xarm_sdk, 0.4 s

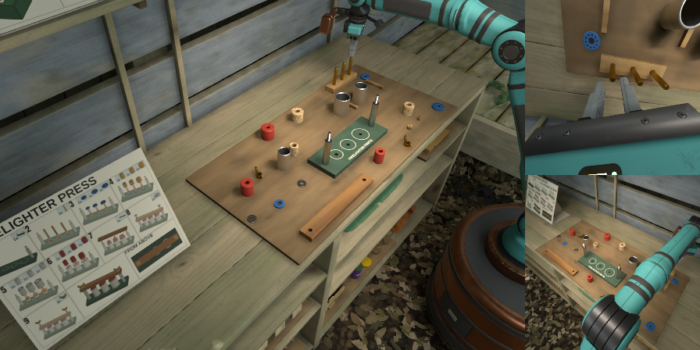R 863 -299 136, 0 0 -100, -10 100 0, 26. Camera 513 1213 960, 31 -64 -70, -90 -44 0
arm.set_servo_cartesian([863.2, -298.6, 136.3, -180.0, 0.2, -174.4])
arm.set_gripper_position(202)

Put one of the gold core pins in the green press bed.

arm.set_servo_cartesian([863.3, -298.3, 108.1, -180.0, 0.2, -174.4])
